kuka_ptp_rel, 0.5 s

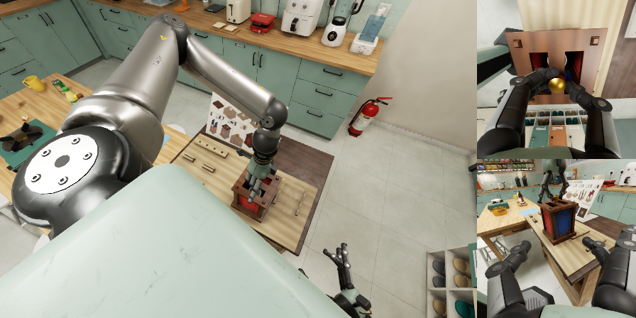R joints 23 66 -96 113 19 29 120, 303 -86 215, 31 94 -14, 95 -31 0, 85, tips 0 -52 145, 23 100 131, 0 50 147, -23 100 131. L joints 95 45 -120 122 -65 -11 -12, 404 213 230, 0 0 -100, 100 6 0, 22, tips 0 21 144, 23 -6 145, 0 -18 146, -23 -85 142. Torso joints 919. Base. Head 42 55. Camera 107 47 855, 42 38 -82, 67 -74 0

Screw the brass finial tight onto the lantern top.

R: GRIP(85.2)
L: PTP_REL {A1 2.70, A2 -0.25, A3 -3.97, A4 1.32, A5 2.49, A6 -0.13, A7 -59.43}
L: GRIP(7.4)
L: SET_ring({ring_x 0.0, ring_y 2.8, ring_z 1.4})
